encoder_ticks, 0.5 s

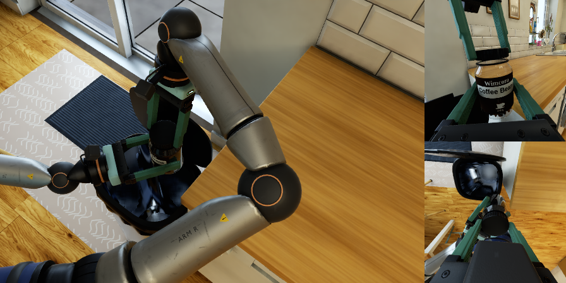R joints -28 118 46 95 -49 107 -106, 347 -348 1067, -20 18 -96, -72 -69 2, 60. L joints 85 -13 -105 85 -38 -24 -54, 347 -354 994, 18 -98 0, -98 -18 0, 70. Torso joints 271. Camera -47 -358 1671, 51 -12 -85, -14 -99 5
1728,3386,2566,3124,1489,3268,843,60,3012,1896,851,3014,1620,1772,1434,70,271

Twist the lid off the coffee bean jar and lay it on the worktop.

1731,3473,2527,3115,1485,3280,411,50,3004,1899,856,3016,1612,1775,1440,61,272
